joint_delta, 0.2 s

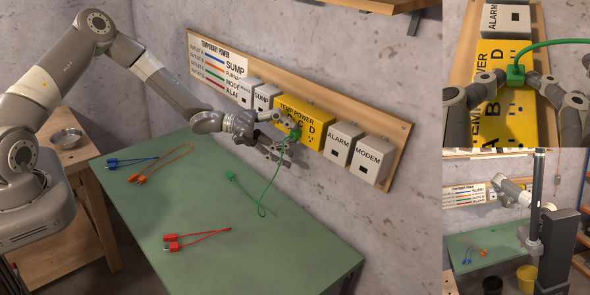R joints -41 63 -43 102 -115 54 -25, 776 -132 359, 66 -75 -3, -1 3 -100, 24, tips 0 -26 175, 30 94 176, 0 22 178, -30 95 177. Torso joints 985. Camera 150 -733 887, 44 70 -57, 84 -54 -1

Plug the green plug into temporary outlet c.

R475489500529503513503511t500494500i500516491m500505500r500517491
